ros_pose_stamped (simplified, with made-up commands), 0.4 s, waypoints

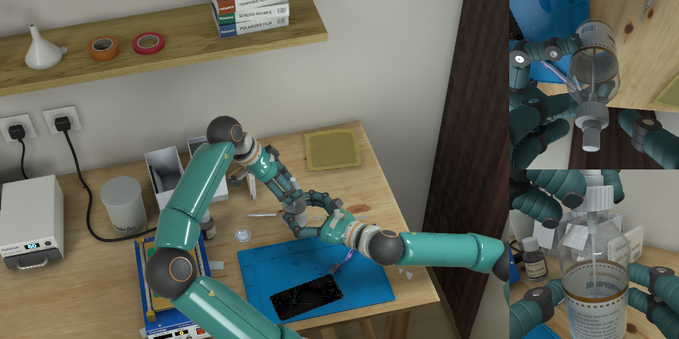R 515 297 107, 49 85 -17, 87 -50 1, 47, tips 0 -31 145, 12 33 146, -12 33 146. L 521 311 183, 22 -51 -83, 92 40 -1, 40, tips 0 29 145, 12 -28 146, -12 -28 146. Camera -478 150 1315, 67 16 -73, 16 -98 -7
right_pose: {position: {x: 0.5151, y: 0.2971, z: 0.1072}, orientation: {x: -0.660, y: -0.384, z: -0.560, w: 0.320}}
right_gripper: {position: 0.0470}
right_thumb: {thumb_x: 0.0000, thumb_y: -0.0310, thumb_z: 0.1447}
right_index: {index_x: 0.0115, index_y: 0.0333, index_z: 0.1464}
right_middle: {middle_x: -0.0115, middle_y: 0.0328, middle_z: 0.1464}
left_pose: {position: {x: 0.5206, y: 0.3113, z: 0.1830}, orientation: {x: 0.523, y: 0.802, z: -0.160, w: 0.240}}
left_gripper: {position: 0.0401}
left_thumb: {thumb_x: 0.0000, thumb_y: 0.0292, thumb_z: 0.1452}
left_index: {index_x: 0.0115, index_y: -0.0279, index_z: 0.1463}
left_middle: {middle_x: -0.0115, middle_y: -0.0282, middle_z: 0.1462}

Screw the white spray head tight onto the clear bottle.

right_pose: {position: {x: 0.5150, y: 0.2969, z: 0.1075}, orientation: {x: -0.660, y: -0.384, z: -0.560, w: 0.321}}
right_gripper: {position: 0.0326}
right_thumb: {thumb_x: 0.0000, thumb_y: -0.0044, thumb_z: 0.1358}
right_index: {index_x: 0.0115, index_y: 0.0105, index_z: 0.1405}
right_middle: {middle_x: -0.0115, middle_y: 0.0101, middle_z: 0.1404}
left_pose: {position: {x: 0.5204, y: 0.3099, z: 0.1838}, orientation: {x: 0.540, y: 0.829, z: -0.078, w: 0.121}}
left_gripper: {position: 0.0406}
left_thumb: {thumb_x: 0.0000, thumb_y: 0.0293, thumb_z: 0.1452}
left_index: {index_x: 0.0115, index_y: -0.0277, index_z: 0.1463}
left_middle: {middle_x: -0.0115, middle_y: -0.0283, middle_z: 0.1461}
